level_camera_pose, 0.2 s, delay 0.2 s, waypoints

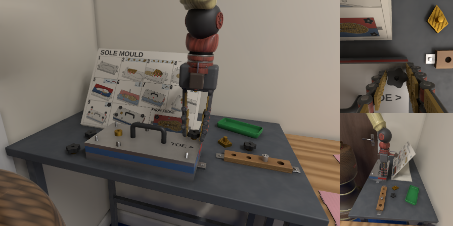R 76 242 519, 0 100 1, 97 0 -26, 35. Camera 320, 1 35 94, 100 -3 0
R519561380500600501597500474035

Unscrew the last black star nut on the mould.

R519560380500600501597500475023
